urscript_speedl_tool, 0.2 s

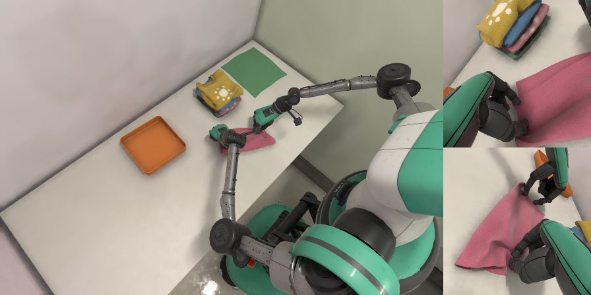R 267 977 609, 0 100 1, -95 0 -31, 0, tips 15 40 123, 17 54 124, 6 45 63, -10 43 56, -22 42 51. L 97 974 539, 1 100 -2, 38 -2 -92, 13, tips 15 -27 124, 15 -67 125, 6 -44 74, -10 -40 66, -21 -39 59. Base. Camera 992, 9 88 46, 100 -10 0

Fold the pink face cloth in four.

speedl(in_tool([0.000, 0.000, 0.000, 0.00, 0.00, 0.00]), a=5) # right
rq_move(255) # right
set_thumb([0.000, 0.000, 0.000]) # right
set_index([0.000, 0.000, 0.000]) # right
set_middle([0.000, 0.000, 0.000]) # right
set_ring([0.000, 0.000, 0.000]) # right
set_little([0.000, 0.000, 0.000]) # right
speedl(in_tool([0.005, -0.001, 0.011, 0.00, 0.00, 0.00]), a=5) # left
rq_move(219) # left
set_thumb([0.000, 0.000, 0.000]) # left
set_index([0.000, 0.000, 0.000]) # left
set_middle([0.000, 0.000, 0.000]) # left
set_ring([0.000, 0.000, 0.000]) # left
set_little([0.000, 0.000, 0.000]) # left
set_base([0.000, 0.000, 0.00])
